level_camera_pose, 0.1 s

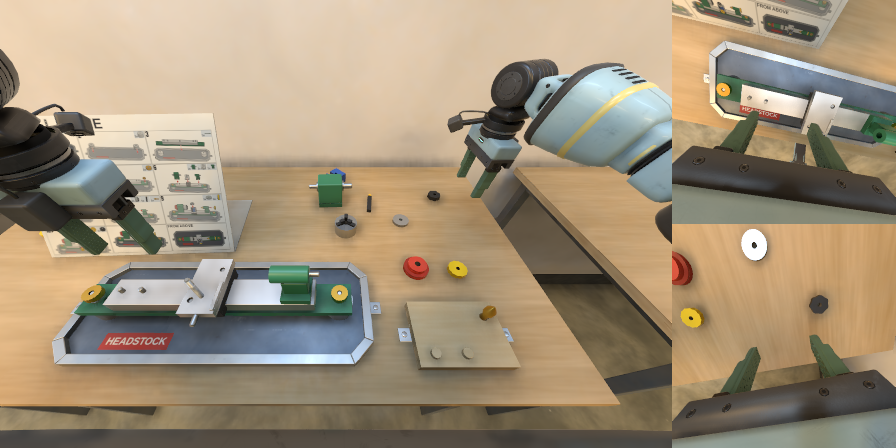R 322 326 450, -1 100 1, -3 -1 100, 70. L -298 249 199, 0 100 1, 100 0 1, 69. Base. Head 0 46. Camera 441, 0 72 69, 100 0 0
R580581362499600501497499600070 L426562300500600501600500501069 B500500500 E500500

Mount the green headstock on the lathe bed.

B505529500
